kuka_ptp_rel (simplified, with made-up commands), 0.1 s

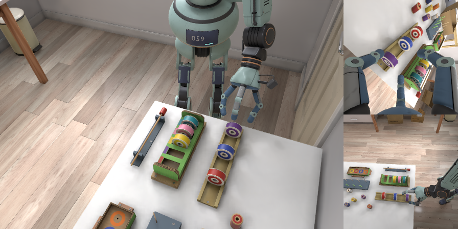R joints -23 38 114 61 -35 33, 564 126 99, 70 -21 -69, 6 -93 35, 81, tips 0 -49 147, 42 24 146, -42 24 146. Torso joints 278. Camera 1127 25 757, -64 -12 -76, -11 99 -6

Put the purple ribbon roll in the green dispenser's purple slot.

PTP_REL {A1 0.36, A2 0.82, A3 -0.74, A4 -0.52, A5 0.12, A6 0.25}
GRIP(81.8)
